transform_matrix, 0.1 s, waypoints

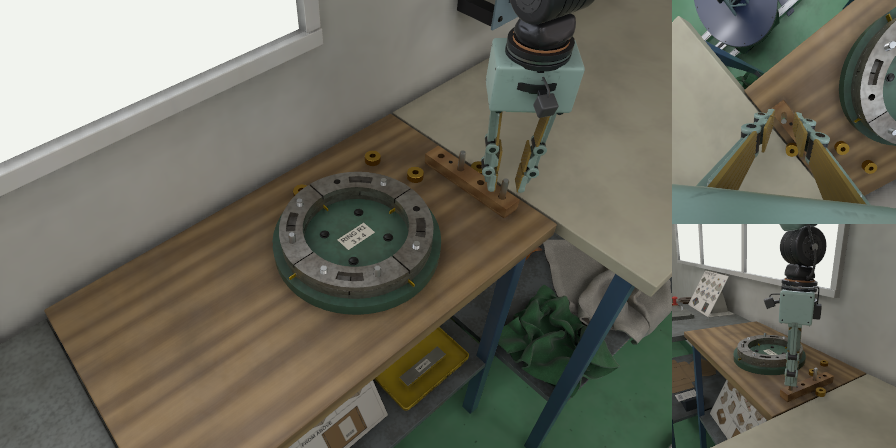R -110 -595 898, 0 0 -100, 69 -72 0, 36. Base. Camera 554 -224 1585, -41 -53 -74, -76 65 -5
matrix: 0.725 0.689 0.001 -0.110 0.689 -0.725 -0.001 -0.595 0.000 0.001 -1.000 0.898; gripper: 0.036
base: 0.000 0.000 0.000

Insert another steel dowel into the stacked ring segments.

matrix: 0.732 0.681 0.005 -0.110 0.681 -0.732 -0.002 -0.595 0.002 0.005 -1.000 0.898; gripper: 0.000
base: -0.001 0.000 0.000
